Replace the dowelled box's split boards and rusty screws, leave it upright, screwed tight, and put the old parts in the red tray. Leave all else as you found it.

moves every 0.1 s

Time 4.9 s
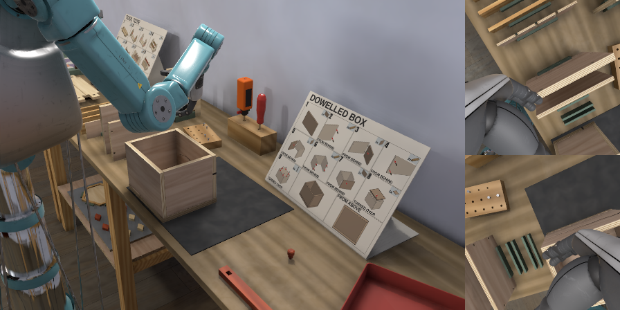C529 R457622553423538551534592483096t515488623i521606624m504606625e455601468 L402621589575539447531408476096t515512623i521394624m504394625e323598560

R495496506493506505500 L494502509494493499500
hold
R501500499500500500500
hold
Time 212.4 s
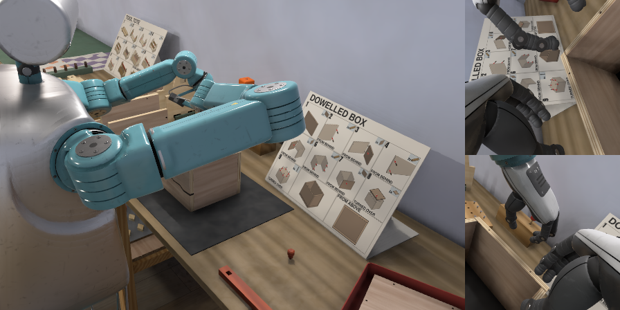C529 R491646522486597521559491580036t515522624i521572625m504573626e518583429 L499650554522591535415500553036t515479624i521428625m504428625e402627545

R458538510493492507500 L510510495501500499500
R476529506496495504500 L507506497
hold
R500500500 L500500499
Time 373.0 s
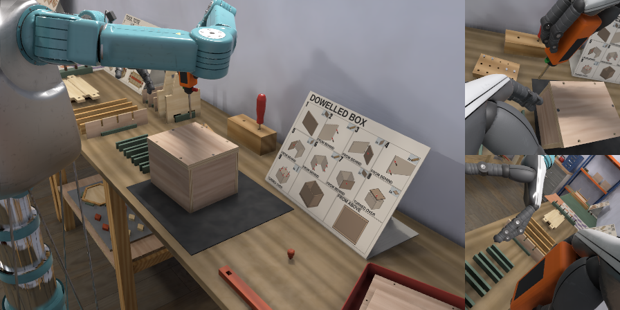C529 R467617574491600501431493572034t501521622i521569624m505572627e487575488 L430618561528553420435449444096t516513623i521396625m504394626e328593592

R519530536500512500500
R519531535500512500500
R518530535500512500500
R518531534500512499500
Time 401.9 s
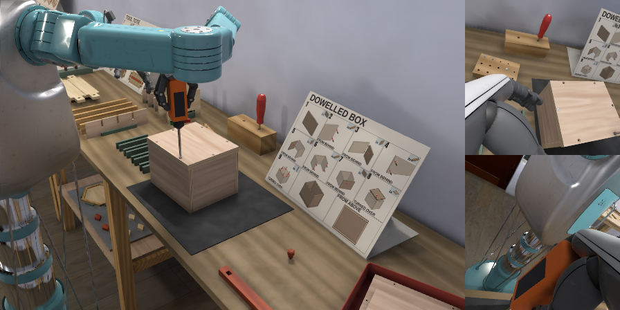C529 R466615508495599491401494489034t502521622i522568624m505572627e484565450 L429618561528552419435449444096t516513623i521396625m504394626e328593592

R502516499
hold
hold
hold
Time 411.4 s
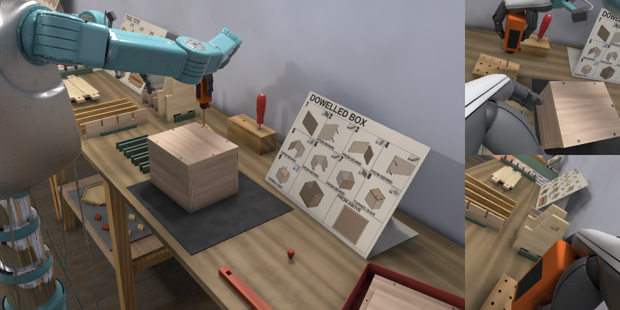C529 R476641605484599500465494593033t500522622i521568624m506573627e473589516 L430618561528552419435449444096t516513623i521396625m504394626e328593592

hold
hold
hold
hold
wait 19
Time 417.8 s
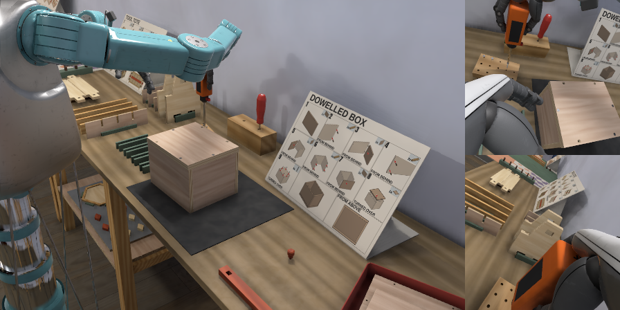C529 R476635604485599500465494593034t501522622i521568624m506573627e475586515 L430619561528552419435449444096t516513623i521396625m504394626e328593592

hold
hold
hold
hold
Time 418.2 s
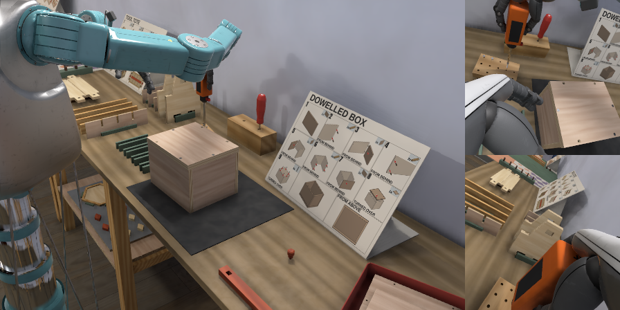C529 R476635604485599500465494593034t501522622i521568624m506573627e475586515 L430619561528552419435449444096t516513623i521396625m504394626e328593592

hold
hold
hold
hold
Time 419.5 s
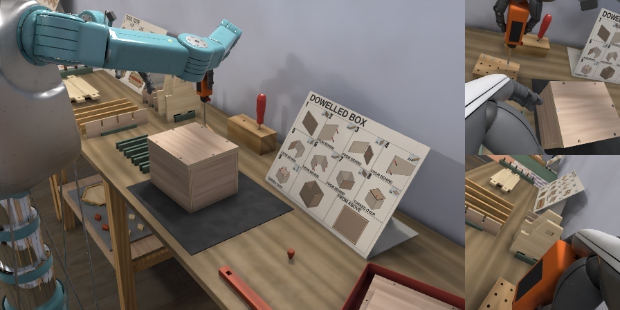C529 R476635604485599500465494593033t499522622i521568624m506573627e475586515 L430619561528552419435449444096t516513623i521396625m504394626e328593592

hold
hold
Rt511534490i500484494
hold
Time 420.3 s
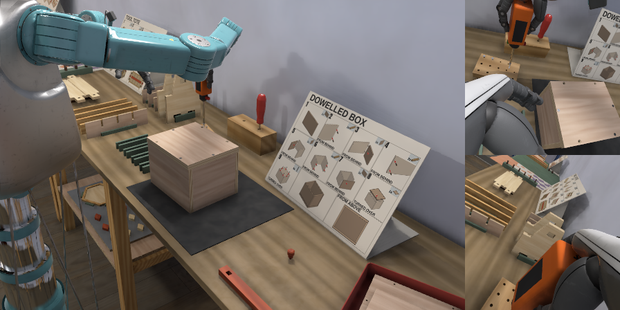C529 R476631600485599500461494592033t500522622i523568624m506573627e477585512 L430619562528552419435449444096t516513623i521396625m504394626e328593592

R502461456500490500500e522485461
R501461455500489500500e518486464
R501461456500489500500e515485466
R501462457500489500500e512485468
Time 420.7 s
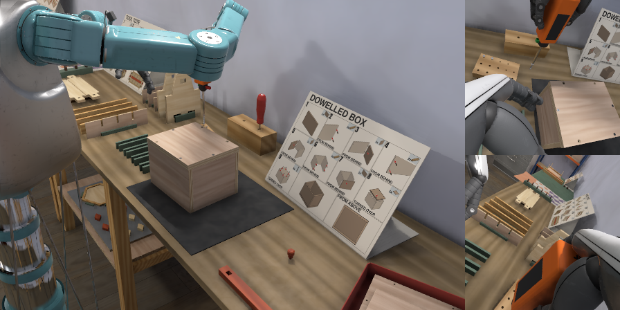C529 R477615582486599498448494585033t500522622i523568624m506573627e485580497 L430619561528552419435449444096t516513623i521396625m504394626e328593592

R501462456500489501500e509486468
R501465454499489501500e507487469
R501475451499488500500t512534490i498485495e506488467
R501486452500488500500
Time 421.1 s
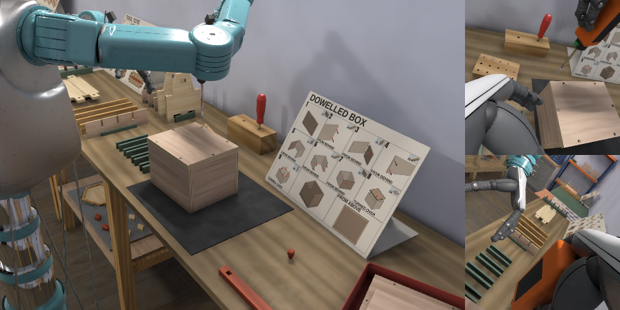C529 R477604563486599496435494576033t501522622i523568624m506573627e488574483 L430619561528552419435449444096t516513623i521396625m504394626e328593592

R501497468500492501500
R501503487
R500505498499499500500
hold
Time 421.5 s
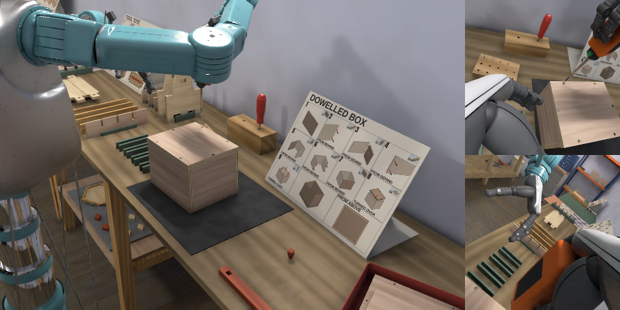C529 R477605557486599495431494573034t501522622i522568624m506573627e488573476 L430619561528552419435449444096t516513623i521396625m504394626e328593592

R500501500
hold
hold
hold
hold
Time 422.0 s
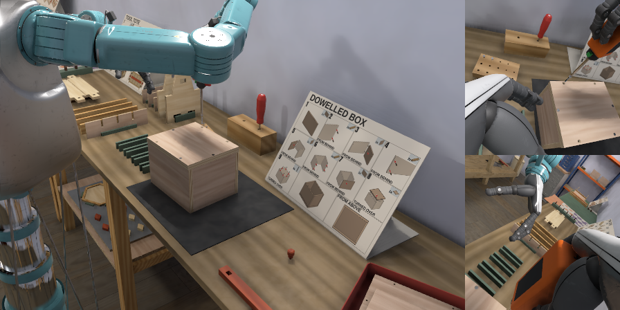C529 R477605557486599495431494573034t501522622i522568624m506573627e488574476 L430619561528552419435449444096t516513623i521396625m504394626e328593592

hold
hold
hold
hold
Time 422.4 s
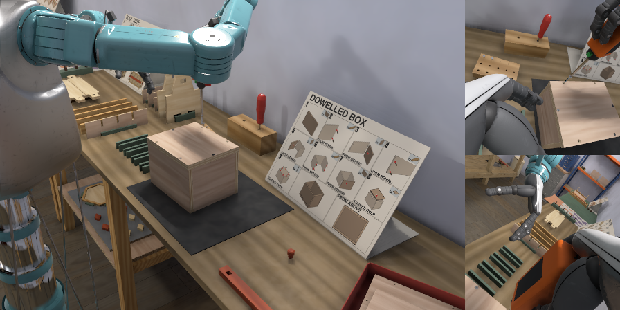C529 R477605557486599495431494573034t501522622i522568624m506573627e488574476 L430619561528552419435449444096t516513623i521396625m504394626e328593592

hold
hold
hold
hold
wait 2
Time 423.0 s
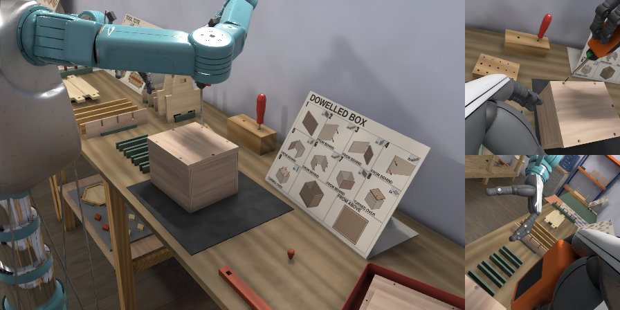C529 R477605557486599495431494573034t501522622i522568624m506573627e488574476 L430619561528552419435449444096t516513623i521396625m504394626e328593592

hold
hold
hold
Rt509535489
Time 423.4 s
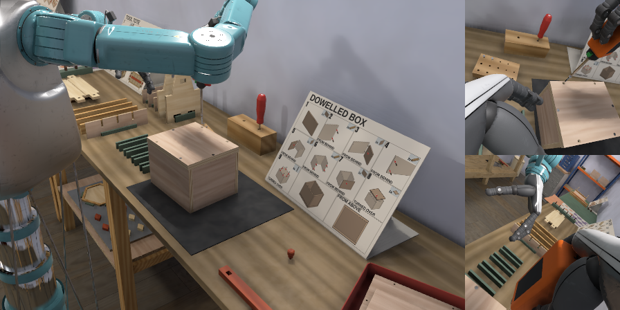C529 R477605557486599495431494573034t501522622i522568624m506573627e488574476 L430619561528552419435449444096t516513623i521396625m504394626e328593592

hold
hold
hold
hold
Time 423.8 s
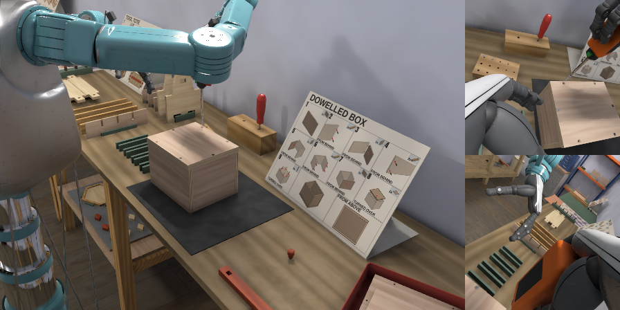C529 R477605557486599495431494573033t500522622i522568624m506573627e488574476 L430619561528552419435449444096t516513623i521396625m504394626e328593592

hold
hold
hold
Rt511534490m499479492
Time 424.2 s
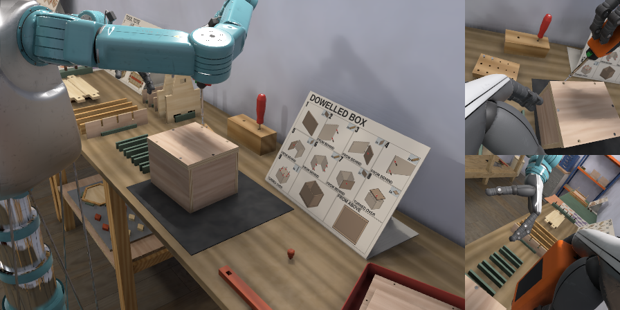C529 R477605557486599495431494573033t500522622i522568624m506573627e488574476 L430619561528552419435449444096t516513623i521396625m504394626e328593592

hold
hold
hold
hold
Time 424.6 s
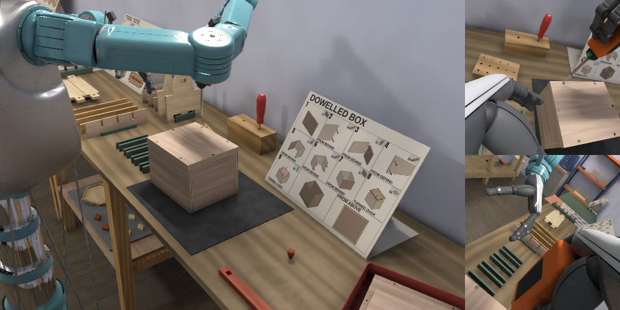C529 R477605557486599495431494573033t501522622i522568624m506573627e488574476 L430619561528552419435449444096t516513623i521396625m504394626e328593592

hold
hold
hold
hold
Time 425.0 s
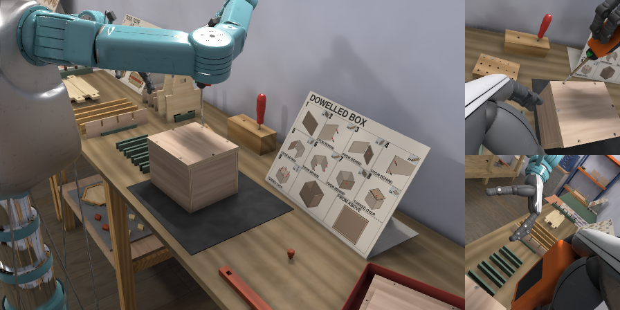C529 R477605557486599495431494573033t501522622i522568624m506573627e488574476 L430619561528552419435449444096t516513623i521396625m504394626e328593592

hold
hold
hold
hold
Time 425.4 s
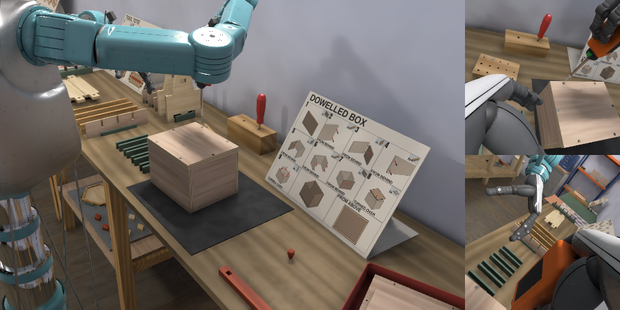C529 R477605557486599495431494573033t501522622i522568624m506573627e488574476 L430619561528552419435449444096t516513623i521396625m504394626e328593592

hold
hold
hold
hold
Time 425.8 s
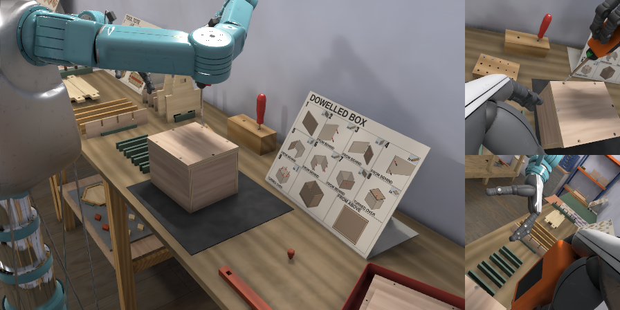C529 R477605557486599495431494573033t501522622i522568624m506573627e488574476 L430619561528552419435449444096t516513623i521396625m504394626e328593592

hold
hold
hold
hold
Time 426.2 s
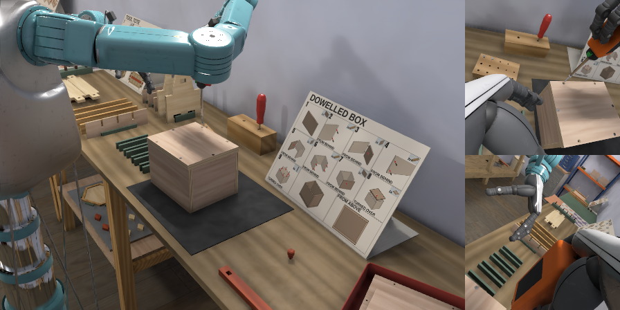C529 R477605557486599495431494573033t501522622i522568624m506573627e488574476 L430619561528552419435449444096t516513623i521396625m504394626e328593592

hold
hold
hold
hold
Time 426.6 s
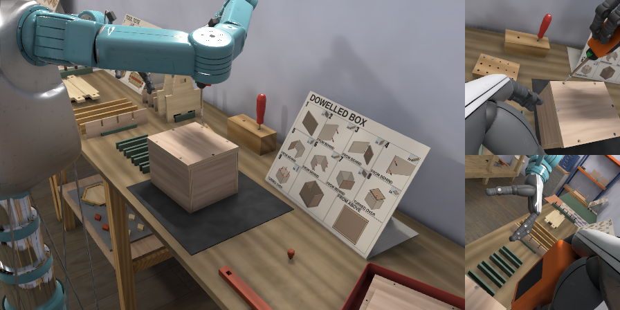C529 R477605557486599495431494573033t501522622i522568624m506573627e488574476 L430619561528552419435449444096t516513623i521396625m504394626e328593592

hold
hold
hold
hold
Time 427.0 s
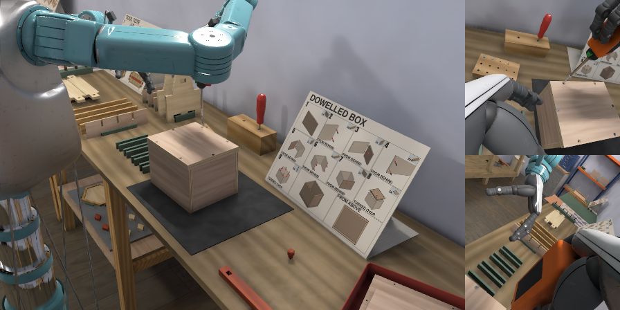C529 R477605557486599495431494573033t501522622i522568624m506573627e488574476 L430619561528552419435449444096t516513623i521396625m504394626e328593592

hold
hold
hold
hold
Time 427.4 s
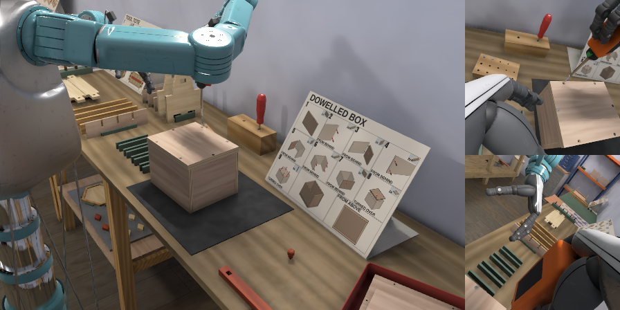C529 R477605557486599495431494573033t501522622i522568624m506573627e488574476 L430619561528552419435449444096t516513623i521396625m504394626e328593592

hold
hold
hold
hold
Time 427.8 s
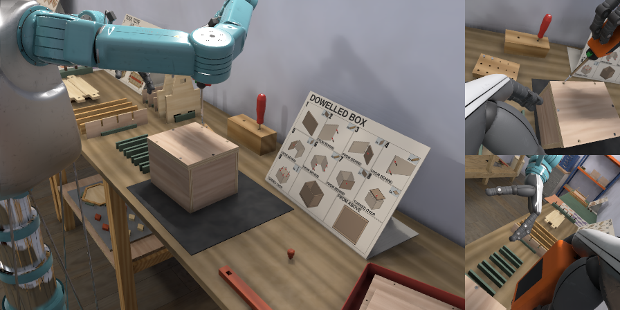C529 R477605557486599495431494573033t501522622i522568624m506573627e488574476 L430619561528552419435449444096t516513623i521396625m504394626e328593592

hold
hold
hold
R499501499
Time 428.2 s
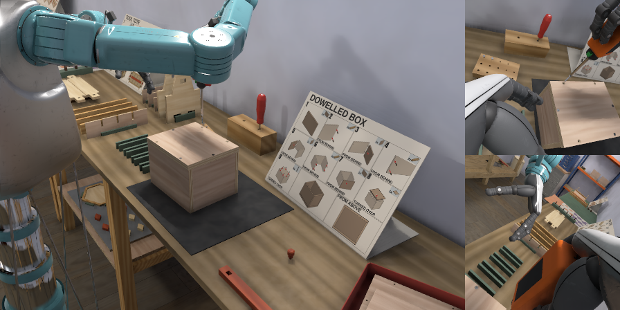C529 R477605557486599495431494573033t501522622i522568624m506573627e488574476 L430619561528552419435449444096t516513623i521396625m504394626e328593592

R498503499
R499506499
R500508500t512534490
R500510500
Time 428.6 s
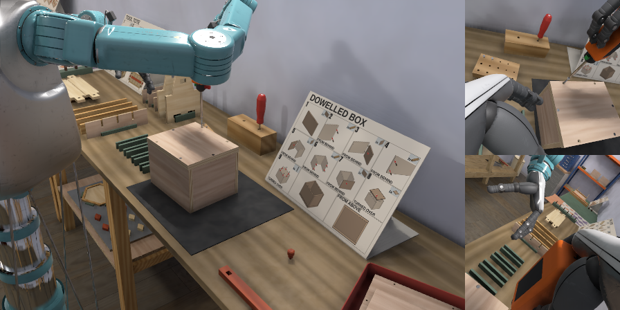C529 R477608557486599495431494573034t501522622i522568624m506573627e488574476 L430619561528552419435449444096t516513623i521396625m504394626e328593592

R500511500
R500511499
R500510499
R499506500
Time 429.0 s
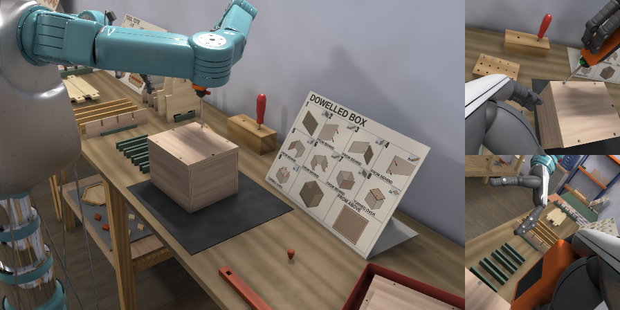C529 R477612557486599496432494573034t502522622i522568624m506572627e488575475 L430618561528552419435449444096t516513623i521396625m504394626e328593592

hold
R500505500
R500505500499500500500
hold
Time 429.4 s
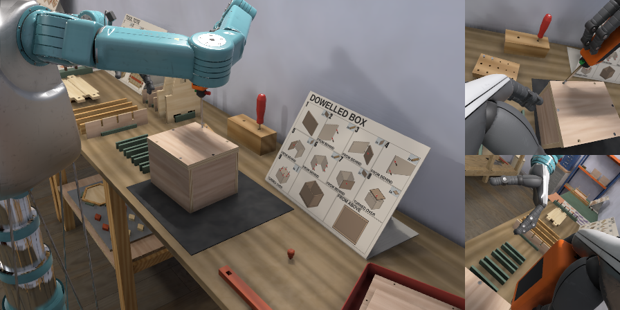C529 R477612557487599495431494573034t501522622i522568624m506572627e488575475 L430619561528552419435449444096t516513623i521396625m504394626e328593592

hold
R500505499
R500508499
R500511500
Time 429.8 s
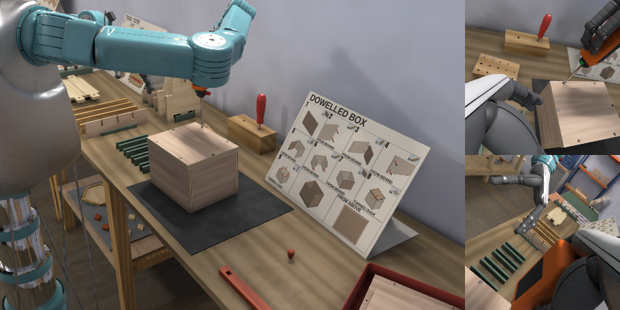C529 R477612557487599495431494573034t501522622i522568624m506572627e488575475 L430618561528552419435449444096t516513623i521396625m504394626e328593592

R500514500
R500516500t516536488
R501518499
R501519499
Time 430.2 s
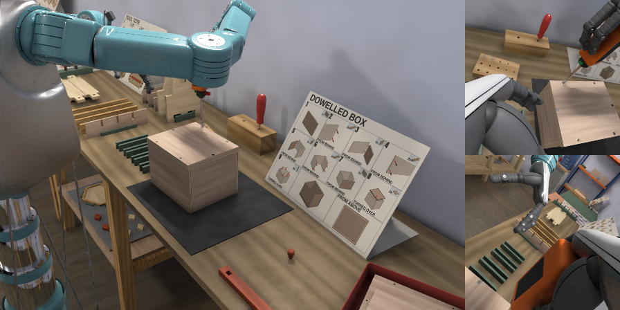C529 R477613557487599496432494573034t502521622i522568624m506572627e488576475 L430618561528552420435449444096t516513623i521396625m504394626e328593592

hold
R500519499
R500519499
R500520499
